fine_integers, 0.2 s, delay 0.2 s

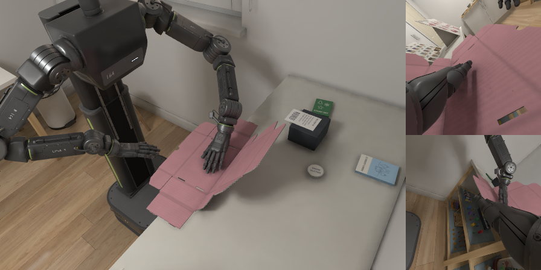R 227 -138 794, 9 11 -99, 59 80 15, 25, tips 47 87 63, 22 120 82, 4 129 85, -15 122 82, -34 103 71. L 478 44 780, 3 -7 -100, -15 99 -8, 27, tips 46 -87 62, 22 -122 80, 4 -132 81, -15 -123 80, -33 -103 71. Base. Camera 954 -532 1665, -48 52 -71, 79 61 -9
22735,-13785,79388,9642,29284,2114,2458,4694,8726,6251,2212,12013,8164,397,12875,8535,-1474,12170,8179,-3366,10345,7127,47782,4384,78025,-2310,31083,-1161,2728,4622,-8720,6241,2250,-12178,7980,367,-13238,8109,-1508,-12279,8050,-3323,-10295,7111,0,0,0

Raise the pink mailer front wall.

24734,-12387,76077,9648,29299,2096,2453,4678,8743,6248,2218,12015,8161,392,12876,8531,-1505,12116,8228,-3390,10384,7107,48803,4730,77034,-2326,31295,-99,985,4684,-8740,6247,2287,-10955,9152,284,-10950,10167,-1418,-11054,9217,-3322,-10297,7108,-3,8,1
